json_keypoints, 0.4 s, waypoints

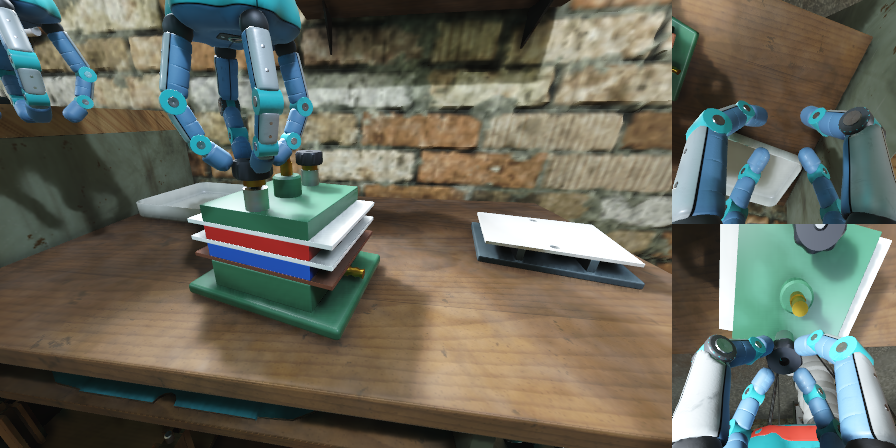R 365 120 147, 0 0 -100, -71 -70 0, 29, tips 0 -21 123, 21 0 122, 0 21 123, -21 0 122. L 391 360 181, -1 0 -100, -91 42 1, 41, tips 0 27 123, 27 0 123, 0 -27 123, -27 0 123. Base. Head 10 22. Camera 171 16 171, 91 16 -38, 18 -98 0
{"right": {"points": [365.7, 119.2, 266.9, 382.9, 136.6, 146.9, 348.1, 102.5, 146.9], "thumb": [0.0, -20.9, 122.7], "index": [20.7, 0.0, 122.2], "middle": [0.0, 21.2, 122.7], "ring": [-21.2, 0.0, 122.4]}, "left": {"points": [392.5, 360.3, 301.1, 363.7, 373.2, 181.3, 419.2, 347.2, 180.8], "thumb": [0.0, 27.4, 122.9], "index": [27.1, 0.0, 122.8], "middle": [0.0, -27.2, 122.9], "ring": [-27.4, 0.0, 123.0]}, "base": [0.0, 0.0, 0.000], "head": [0.176, 0.383]}

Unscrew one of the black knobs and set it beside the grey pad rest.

{"right": {"points": [364.9, 118.9, 273.5, 397.5, 112.7, 153.5, 332.2, 126.2, 153.5], "thumb": [0.0, -28.3, 123.5], "index": [28.1, 0.0, 123.1], "middle": [0.0, 28.4, 123.4], "ring": [-28.4, 0.0, 123.3]}, "left": {"points": [392.3, 360.3, 301.2, 363.4, 373.2, 181.4, 419.0, 347.1, 181.0], "thumb": [0.0, 27.6, 123.0], "index": [27.5, 0.0, 122.9], "middle": [0.0, -27.6, 123.0], "ring": [-27.3, 0.0, 123.0]}}
